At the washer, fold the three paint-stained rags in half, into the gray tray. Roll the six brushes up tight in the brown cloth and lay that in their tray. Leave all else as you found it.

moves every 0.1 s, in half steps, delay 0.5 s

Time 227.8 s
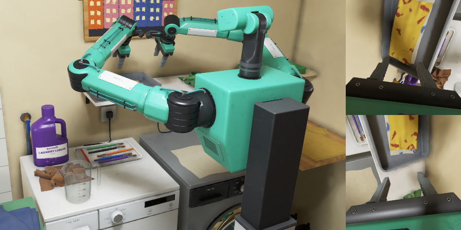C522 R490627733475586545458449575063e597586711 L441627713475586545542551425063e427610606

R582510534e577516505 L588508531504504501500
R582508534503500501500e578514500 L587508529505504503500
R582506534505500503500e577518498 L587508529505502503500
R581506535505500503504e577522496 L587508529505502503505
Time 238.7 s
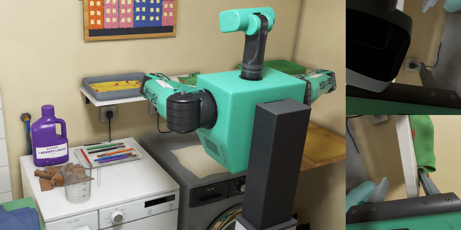C522 R565676778443524579486403519070e679634705 L540676753464525590509597477070e486635656

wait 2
R501508496
R503506491
R507506483
R510506480
R510504480
R508504480
R508504480
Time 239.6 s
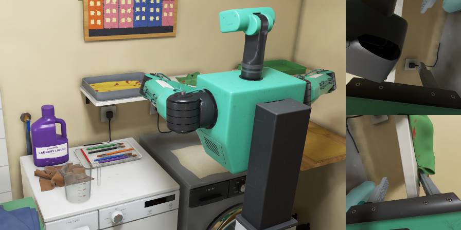C522 R565676777443524579486403519070e679634705 L541676752464525590509597476070e486635656

R508504480
R508504480
R508504480
R508504480
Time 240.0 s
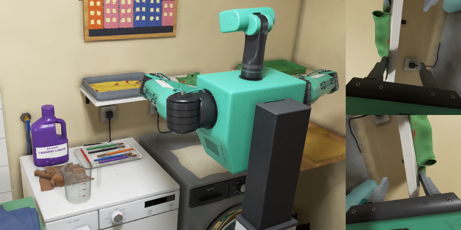C522 R567676774443524579486403520070e682634703 L541676752464525590509597476070e486635656

R510504480
R509504482
R505504488
R501504491
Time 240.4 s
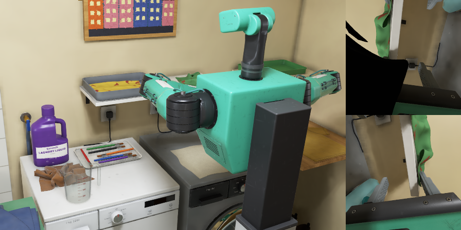C522 R568676771443524579486403520070e684634702 L541676752464525590509597476070e486635656

hold
hold
R499504496
hold
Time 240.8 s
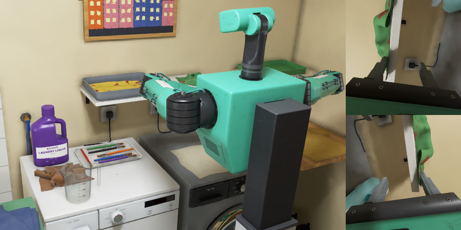C522 R570676768443525579486403520070e686634700 L541676752464525590509597476070e486635656

R501504496 L501502496
R502504493497500497500 L500502494
R503504491 L501502491
R505504488497500497495 L503502489497500499496
R505502490 L503500489
R503502491497500499488 L501500489497500499487
R503498495497500499500 L496494495
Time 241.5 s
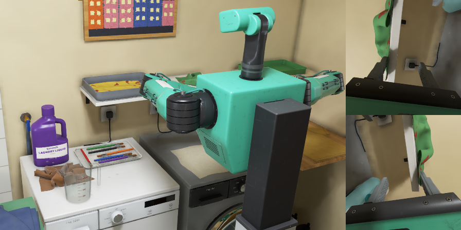C522 R571676768443525579486403520070e687634700 L541676752464525590509597476070e486635656

R498488501497500499489 L494486500498500501490
R497482499 L495482497
R497482499500500500490 L494482496500500500490
R497482499 L495482497
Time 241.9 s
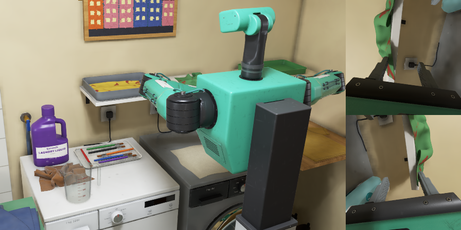C522 R571675766444525579485403520056e687633699 L542676750464526590510597476056e485635656

R497482499500498500490 L495482497502500499490e500486500
R497484499 L497484497
R498486501500500500490 L497486499500500500490
R497488499 L496490499
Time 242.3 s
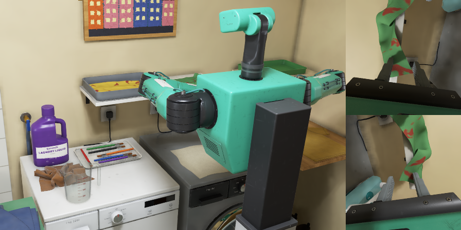C522 R572674767444527578484404522034e688632699 L541674750464527589509596475035e484633655

R498488501500500500493 L494486502500500500493
R497488499 L496488499
R497488499500500500495 L497490499500500500495
R497490499 L499492498
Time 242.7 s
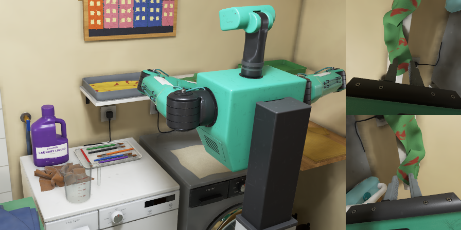C522 R571671767443527578484404522014e688630699 L540671750464526590510596475015e483630655

L497492499
R497496499
hold
R499496496
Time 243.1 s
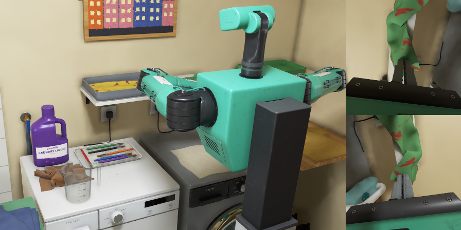C522 R571669768443527578484404522000e688630699 L540669751464527590510596475000e483629655

hold
hold
hold
R504498492502500499500 L501498489502500499500
R508498485503500501510 L503498482502500499510
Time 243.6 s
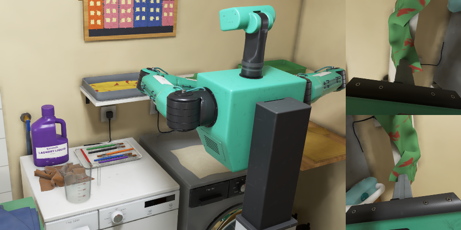C522 R571668768443527578484404522000e688629699 L539668752464527590510596475000e483629655

R512496477503500501506 L506498473503500501506
R515496474503500501516 L509500468503500501506
R514500477504502501500 L505502471
R507504483503502501528 L504504480502500499534
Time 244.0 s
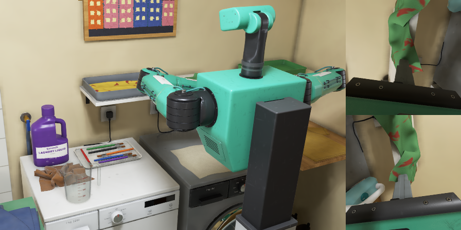C522 R571668768443527578484404522000e688629699 L539668751464527590510596475000e483629655

R501506491 L499508490
R499510498500500500527 L499512498502500499527
R498510501 L498510501
R497510499500500500526 L500510500500500500527
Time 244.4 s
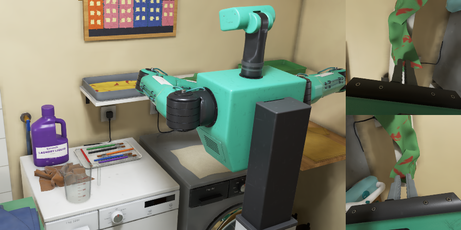C522 R574668764443525578485403520016e691630696 L541668746464525590509597477015e482629655

R497508499 L500510500
R496508499502500499515 L498510501500500500515e507504502
R496506499 L497508499e505502503
R497506497e495502504 L497506499e503500503
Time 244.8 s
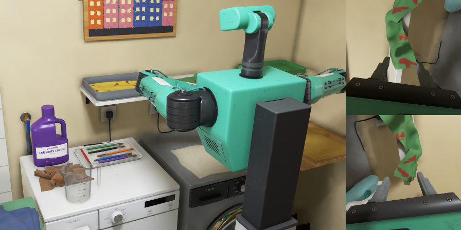C522 R574670763444524579486403520064e691630696 L541671745464524590509597478064e481631655

Le504506501
hold
hold
hold
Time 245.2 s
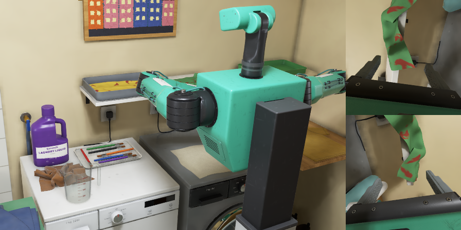C522 R574672764444524579485403519100e691631696 L541673746464524590509597477100e482632655

R494496502 L498500501
R489494506 L496500506
R483492507498498501500 L492498513
R478490509 L489498518
